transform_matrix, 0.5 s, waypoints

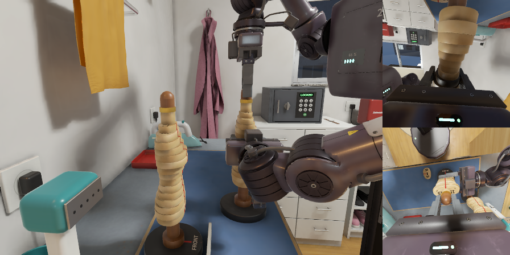R 478 -29 322, 0 1 -100, 40 91 1, 25. L 470 -38 202, -35 -94 1, 94 -35 0, 55. Base. Camera 731 435 350, -23 -95 -21, -97 24 -2
right matrix: -0.915 0.404 0.002 0.478 0.404 0.915 0.005 -0.029 0.001 0.005 -1.000 0.322; gripper: 0.025
left matrix: -0.001 0.937 -0.350 0.470 -0.005 -0.350 -0.937 -0.038 -1.000 0.001 0.006 0.202; gripper: 0.055
base: 0.000 0.000 0.000

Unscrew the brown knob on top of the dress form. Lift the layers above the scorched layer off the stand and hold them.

right matrix: -0.915 0.404 0.004 0.478 0.404 0.915 0.002 -0.030 -0.003 0.003 -1.000 0.325; gripper: 0.040
left matrix: -0.001 0.937 -0.350 0.470 -0.003 -0.350 -0.937 -0.038 -1.000 0.000 0.004 0.202; gripper: 0.045
